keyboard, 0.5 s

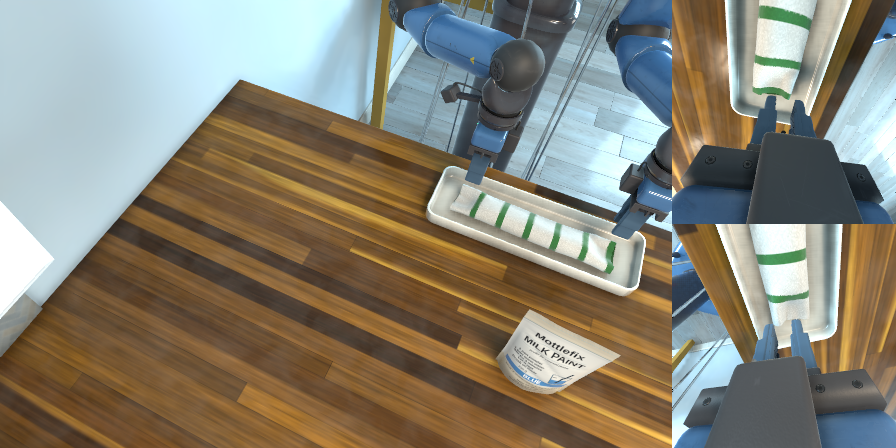R 262 713 585, -4 100 -8, -44 -9 -90, 20. L 497 714 471, -4 100 -8, 44 9 90, 21. Base. Camera 797, 1 84 55, 100 -1 0

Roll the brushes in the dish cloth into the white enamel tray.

R> d1 r22 w2 k5 j2 L> d1 r21 w3 k6 j3
